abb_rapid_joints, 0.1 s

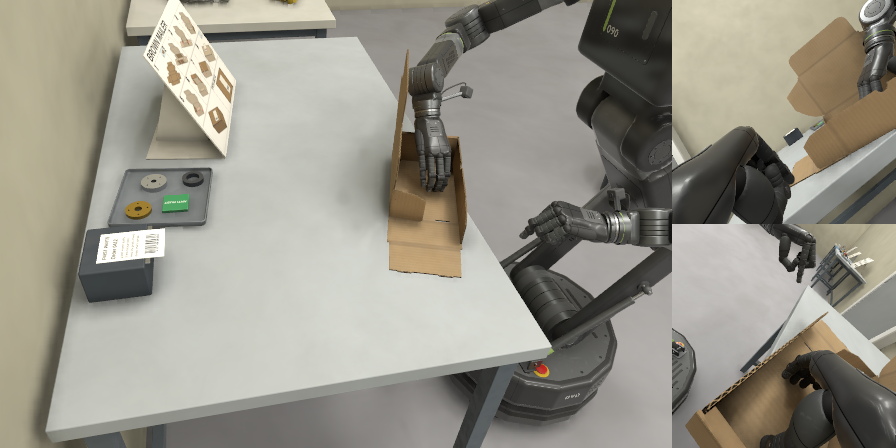R joints 46 32 -66 90 79 -59 -45, 416 -49 817, 1 0 -100, 3 100 0, 74, tips 14 3 125, 21 93 125, 4 93 125, -13 94 121, -28 95 107. L joints -16 66 -43 120 -86 -41 131, 339 237 861, 68 -24 -69, -66 19 -72, 0, tips 21 -44 81, 18 -48 125, 6 -44 74, -10 -40 66, -22 -38 59. Torso joints 350. Base. Camera 925 903 1551, -21 -73 -65, -97 24 4
T_ROB_R: MoveAbsJ [46.4,31.7,-66.0,89.6,79.1,-58.8,-45.5], vmax, fine, tool0;
T_ROB_R: g_MoveTo 74.2;
T_ROB_R: Set_thumb [14.5,3.4,124.6];
T_ROB_R: Set_index [20.7,92.6,125.1];
T_ROB_R: Set_middle [4.3,92.5,124.8];
T_ROB_R: Set_ring [-12.6,94.4,121.4];
T_ROB_R: Set_little [-27.9,95.4,106.8];
T_ROB_L: MoveAbsJ [-15.7,65.7,-43.5,120.1,-86.3,-41.1,130.9], vmax, fine, tool0;
T_ROB_L: g_MoveTo 0.0;
T_ROB_L: Set_thumb [20.8,-43.7,80.5];
T_ROB_L: Set_index [17.5,-47.8,124.6];
T_ROB_L: Set_middle [6.1,-43.6,74.3];
T_ROB_L: Set_ring [-9.8,-40.4,66.1];
T_ROB_L: Set_little [-22.0,-38.3,59.4];
Set_torso [350.0];
Set_base [0.0,0.0,0.0];

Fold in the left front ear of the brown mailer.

T_ROB_R: MoveAbsJ [45.3,31.9,-65.8,88.6,80.1,-57.9,-47.4], vmax, fine, tool0;
T_ROB_R: g_MoveTo 77.5;
T_ROB_R: Set_thumb [15.5,0.4,124.6];
T_ROB_R: Set_index [20.6,92.6,125.1];
T_ROB_R: Set_middle [4.4,93.3,125.1];
T_ROB_R: Set_ring [-12.5,94.8,121.9];
T_ROB_R: Set_little [-27.9,95.5,107.2];
T_ROB_L: MoveAbsJ [-8.7,66.7,-43.1,120.0,-74.6,-27.8,126.1], vmax, fine, tool0;
T_ROB_L: Set_thumb [20.5,-43.9,80.5];
T_ROB_L: Set_index [17.5,-48.3,125.0];
T_ROB_L: Set_middle [6.5,-44.3,75.0];
T_ROB_L: Set_ring [-10.0,-39.7,66.4];
Set_base [-0.1,-0.1,0.0];
